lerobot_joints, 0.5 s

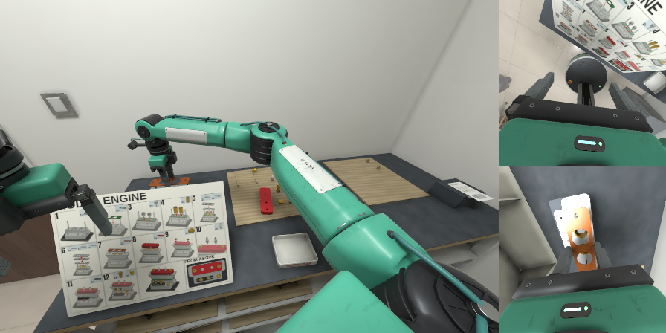R joints 98 12 -94 60 97 -91 -17, 731 -54 161, 1 1 -100, 90 -43 0, 43. L joints 117 39 -83 120 -59 99 -95, 411 125 317, 0 0 -100, 0 -100 0, 110. Torso joints 546. Base. Head -32 33. Camera 132 -46 557, 71 -45 -55, -53 -85 0
{"right_j1.pos": 97.7, "right_j2.pos": 12.5, "right_j3.pos": -93.9, "right_j4.pos": 60.3, "right_j5.pos": 97.5, "right_j6.pos": -91.2, "right_j7.pos": -17.0, "right_grip.pos": 40, "left_j1.pos": 117.2, "left_j2.pos": 38.6, "left_j3.pos": -82.9, "left_j4.pos": 119.8, "left_j5.pos": -59.4, "left_j6.pos": 99.4, "left_j7.pos": -94.8, "left_grip.pos": 100, "t1.pos": 545.8, "forward.pos": 0.0, "left.pos": 0.0, "turn_left.pos": 0.0, "pan.pos": -32.1, "tilt.pos": 33.0}

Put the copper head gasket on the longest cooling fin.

{"right_j1.pos": 97.4, "right_j2.pos": 12.7, "right_j3.pos": -94.0, "right_j4.pos": 60.6, "right_j5.pos": 97.2, "right_j6.pos": -90.8, "right_j7.pos": -16.8, "right_grip.pos": 36, "left_j1.pos": 117.2, "left_j2.pos": 38.6, "left_j3.pos": -82.9, "left_j4.pos": 119.8, "left_j5.pos": -59.4, "left_j6.pos": 99.4, "left_j7.pos": -94.8, "left_grip.pos": 100, "t1.pos": 545.8, "forward.pos": 0.0, "left.pos": 0.1, "turn_left.pos": 0.0, "pan.pos": -32.1, "tilt.pos": 33.0}
